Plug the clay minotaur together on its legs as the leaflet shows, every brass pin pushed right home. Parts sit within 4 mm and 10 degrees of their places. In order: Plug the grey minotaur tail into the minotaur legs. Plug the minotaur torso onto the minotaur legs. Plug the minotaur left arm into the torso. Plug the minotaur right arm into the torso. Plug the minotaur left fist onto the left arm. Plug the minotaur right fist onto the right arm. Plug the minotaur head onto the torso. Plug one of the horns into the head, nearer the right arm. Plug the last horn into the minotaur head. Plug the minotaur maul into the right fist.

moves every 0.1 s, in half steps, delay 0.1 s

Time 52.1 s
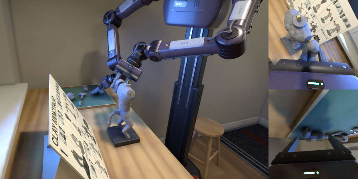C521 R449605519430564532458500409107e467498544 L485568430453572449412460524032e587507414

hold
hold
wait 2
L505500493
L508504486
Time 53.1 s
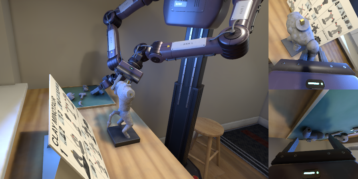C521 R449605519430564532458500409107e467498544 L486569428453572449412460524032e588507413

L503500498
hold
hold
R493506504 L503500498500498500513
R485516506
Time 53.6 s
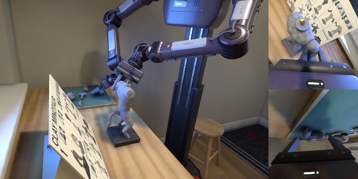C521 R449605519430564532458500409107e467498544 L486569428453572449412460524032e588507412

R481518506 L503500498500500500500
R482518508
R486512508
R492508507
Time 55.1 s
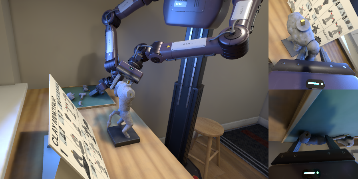C521 R443611521431564532458500409083e465497540 L486569427454572448412460524045e588507413

R502498499500500500490 L505496502
R502498499500500500490 L511486508
L517474518
L514456538500506500500
R503498501 L507440553503516501507
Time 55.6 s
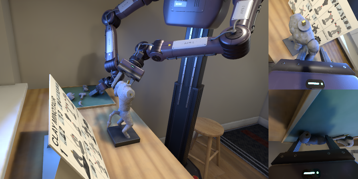C521 R443611521431564532458500409083e465497540 L488566429453572449412460524045e589507412

L490432565505526502500
L474432572505532502500
L462432576505536502500
R503494501 L458432576506538503500
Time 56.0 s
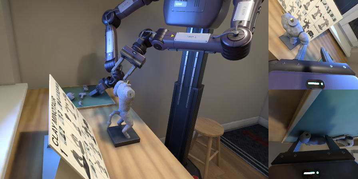C521 R443611521431564532458500409083e465497540 L486554441446573458416459536052e590508413

R503484501 L457434574505536504500
R503470501 L454436569504536507500
R503458501 L448444554504534507500e474516549
R503454501 L448458534504528507500e473510542
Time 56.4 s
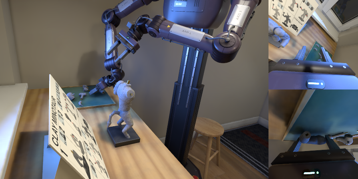C521 R443607521431565532458500409083e465496542 L475537460434572480433454558052e586513423

R502462499 L456478499502524508500e487504521
R502476499 L469498465502524508500
R502486499 L488514433503528510500
L508522416501534511500
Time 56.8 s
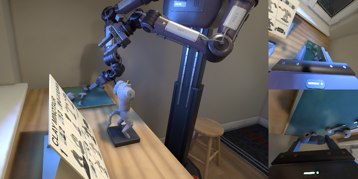C521 R443600522431565532458500409083e464492547 L464532461428569496448450570052e584515428

L519522410501536513500
R504498500 L520520413502534515500
L520518425501528513500
L520516441501522511500
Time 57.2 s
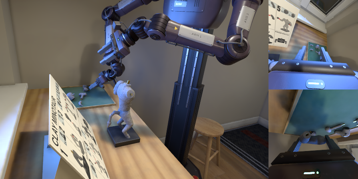C521 R443599521431564532458500409083e464492547 L466537441423562516473446579052e594514419

L514510460502516508500
L511504475501510506500
L508500489
L504500495
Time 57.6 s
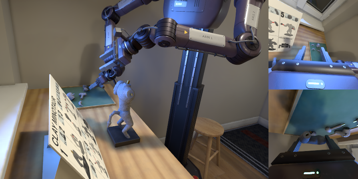C521 R443599521431564532458500409083e464492547 L469540431422557527487444582052e598512414

L503498501500500500500
R503498501 L503498501
R503498498 L503498501498502501500
R503492489494498501500 L500500500497506502500
R503484473488496502500 L496502500492510502500
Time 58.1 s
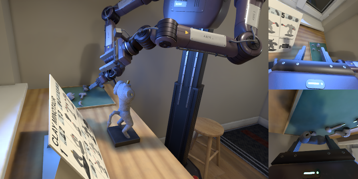C521 R443599521431564532458500409083e464492547 L469540431422557527488444582052e599512414

R503476455480492502500 L491504500487518505500
R504470441472490504500 L487506501482524505500
R503464432470488503500 L484506500481526506500
R504462429469488501500 L484504500482526508500
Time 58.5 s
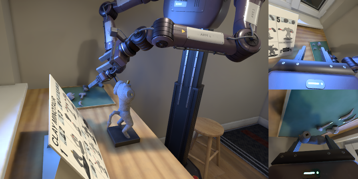C521 R443595512428567518463486408083e459485545 L467542431424557532501452588052e594508411

R507462430466488501500 L484506500483528510500
R508462432468488500500 L487506501483528510500
R505466443473490501500 L488504502484522509500
R503474452478492501500 L489506501486518508500
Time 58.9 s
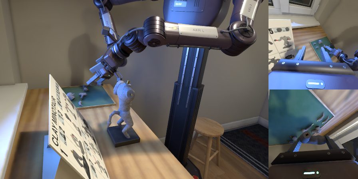C521 R444587496427569495471463412083e453473536 L462543431428557540523465591052e587503409

R506476453478492498500e496486493 L490506503488518507500
R508470445475490496500e502500524 L483508507490516506500
R505462440470488496500e504506523 L477514513491512505500
R506458433467486498500e502506512 L478514514496508505500
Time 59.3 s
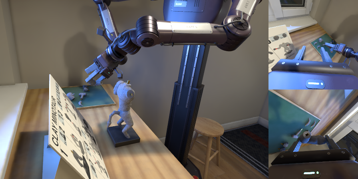C521 R445581484429567478476448418083e452469534 L458545431431557544537475590052e581499409

R507458430466486496500e503508510 L485512510
R510460428468486495500e504508516 L495506503
R510460428469488494500e506510524 L503500501
R510460431468486492500e507510528
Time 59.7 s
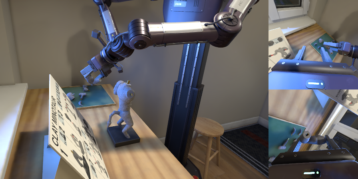C521 R446572468435561455481430431083e452470537 L454548433432557546541478589052e576497411

R510458431467486491500e507510526 L504498503
R511458432469486490500e508510523
R511458432469484490500e507510517
R509460433471484489500e503506505
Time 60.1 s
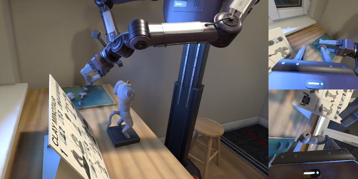C521 R447564454443553437482418446083e454473543 L454548433431557546540478589052e576497411

R510460435473486488500 L504498500
R510464444476486490500
R509470454482488492500
R508480468487492493500
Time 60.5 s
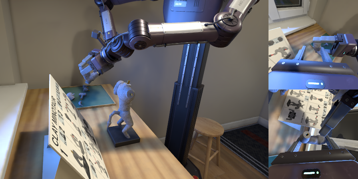C521 R448556439455542421480409463083e454473543 L454549433431557545540478589052e576497411

R506486483492496498500
R505492493496498500500
hold
hold
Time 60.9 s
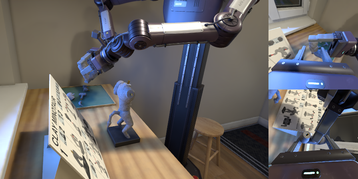C521 R449552433461536415479407470083e454474541 L454549433431557546540478589052e576497411

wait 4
L505496502
hold
hold
hold
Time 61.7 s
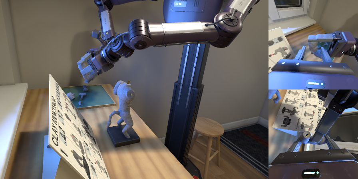C521 R449552433461536415479407470083e454474541 L454548433431557546541478589052e576497411

L495506507502498499500
L487514514
L482516517502500499500
L481516515
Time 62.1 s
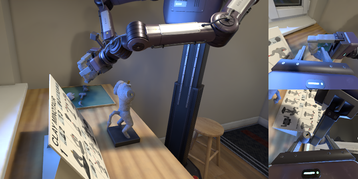C521 R449552433461536415479407470083e454474541 L452551435432557546540477589052e574497413

L486512512
L493508508
L500502504
hold
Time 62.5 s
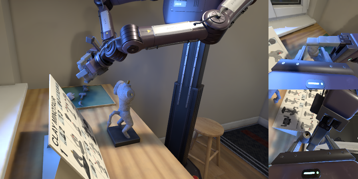C521 R449552433461536415479407470083e454474541 L448554438432557546540476589052e569496416

hold
L503498501500500500460
L503498501500500500460
L504496503500500500460
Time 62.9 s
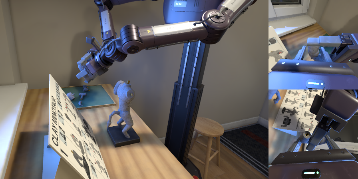C521 R449552433461536415479407470083e454474541 L448554437432557546540476589052e568496417

hold
hold
L504498500498500501460
L507500501498500501465
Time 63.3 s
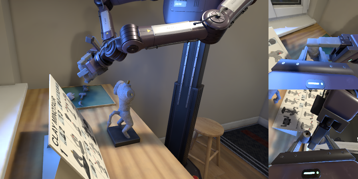C521 R449552433461536415479407470083e454474541 L448553438432557546539476589035e568496417

hold
R501498502502500499513
hold
hold
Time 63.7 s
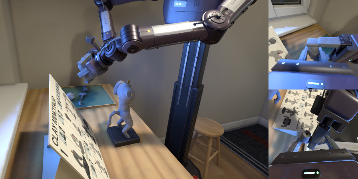C521 R449552433461536415479407470083e454474541 L448554438432557546539476589034e569496417

hold
hold
hold
R507494508
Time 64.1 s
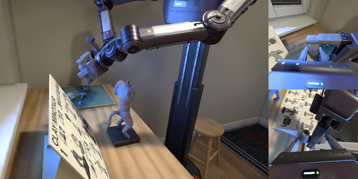C521 R449552433461536415479407470096e454474541 L448554437432557545540477589034e569496416

R513490520
R518484533
R522480543
R521482538
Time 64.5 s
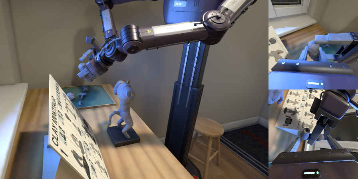C521 R451550437461537415478407470096e454472545 L448554437432557545540477589034e569496416

R517486527
R510492515
R506498506
hold
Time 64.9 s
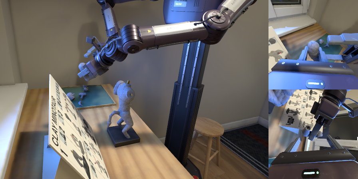C521 R454548444462537415478407470096e456470550 L448554438432557545540477589034e569496416

hold
hold
R501504511499504494483 L512500484497502502500
R497512524498510488460 L523502462489504504500
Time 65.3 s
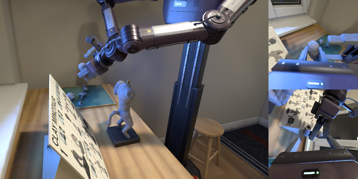C521 R454548444462537415479407470096e456470551 L448554437432557545540477589034e569496416

R494520538497514481460 L534504438480506504500
R492526548496518477460 L545506420475508505500e528494468
R492530555494522473460 L554510413472510507500
R491532558492524473469 L559510412470512508500
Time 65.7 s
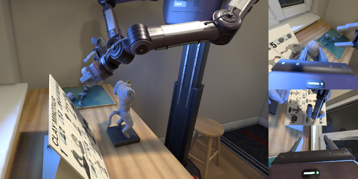C521 R452552451458540418463411475075e457470554 L455555424432561540544491589034e575495410

R491532558493524474500 L565510416469512506500
R491532558493526474500 L571510422470512503500
R491532558493526474500 L578510430470512503500
R489532559493526474500 L586510436470512503500
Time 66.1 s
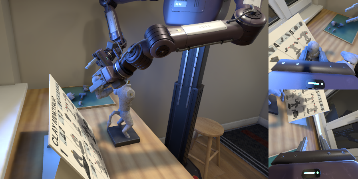C521 R449560464452545425441420489044e458470557 L468558405432567531552514584034e587494401

R489532559491526475500 L596512451471512502500e579480465
R490532556489526476500 L599510464471514502500
R491532558490526478500 L596510474473514501500
R491532558490526478500 L585512485477512499500
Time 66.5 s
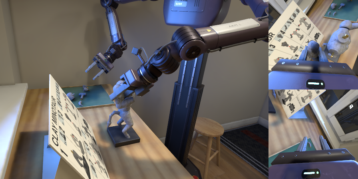C521 R446569479446550432425435511044e459471559 L491561393434572520560535572034e606490393

R491532558490528478500 L564512496484508500500
R488532557490528478500 L542512506491504500500
R488532557488528479500 L518510515
R489532559488528479500 L501506518
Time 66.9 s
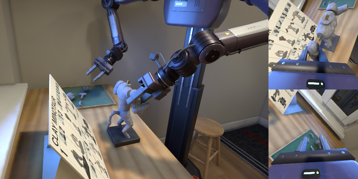C521 R444575490442554439420448530044e461472560 L503564392435574516564542564034e619488392

R491534558489528481500 L497502511
R489532559488530482500
R491530558488530482500 L503498501
R491530558488530482500
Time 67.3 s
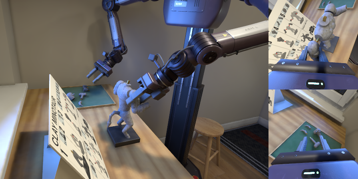C521 R440584505438558448423466554044e462475561 L503565394435574516564542564034e619489392

R492532559487530484500
R492532559487530484500
R490532556487530484500
R488532557486532487500
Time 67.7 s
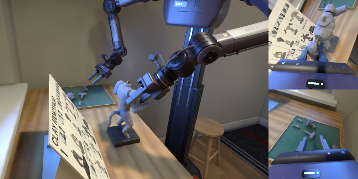C521 R438590516435561455433481571044e463477562 L503565394435574516564542564034e619489392

R488532557486532487500
R488532552486528487500
R483534544490524490500
R482534533493518495500
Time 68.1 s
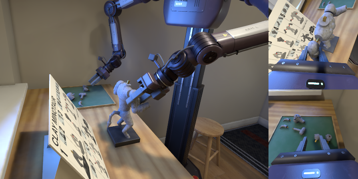C521 R434599530432564465452497588044e465481562 L503565394435574516564542564034e619489392

R483526514496510497500
R487516501
R491506496
hold
